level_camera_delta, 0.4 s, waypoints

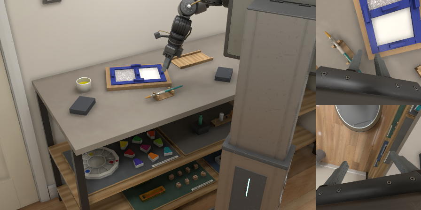R 497 715 1315, 0 100 0, -88 0 48, 110. L 34 764 1479, -31 95 -3, 32 13 94, 33. Base. Camera 1661, 0 55 84, 100 0 0

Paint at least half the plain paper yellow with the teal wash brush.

R500500500 L507499462507452513500 B500500500
